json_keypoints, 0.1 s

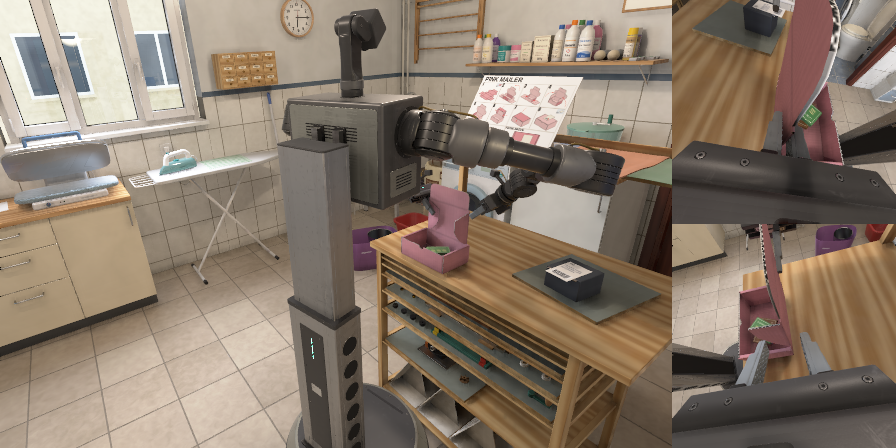R 474 -197 1058, 11 70 -70, 99 -16 0, 45. L 510 2 1008, -24 -78 -57, -96 28 1, 7. Base. Camera -793 -772 1609, 64 66 -40, 70 -71 -6
{"right": {"points": [460.4, -281.1, 1142.7, 441.8, -191.8, 1058.3, 505.7, -202.1, 1058.1]}, "left": {"points": [538.9, 96.2, 1076.7, 497.2, 6.1, 1007.8, 523.3, -1.6, 1007.6]}, "base": [0.0, 0.0, 0.000]}

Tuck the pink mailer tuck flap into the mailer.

{"right": {"points": [463.3, -262.0, 1170.8, 439.5, -188.6, 1072.4, 508.3, -199.6, 1072.3]}, "left": {"points": [530.2, 98.8, 1075.7, 495.9, 7.1, 1005.6, 515.1, 1.4, 1006.6]}}
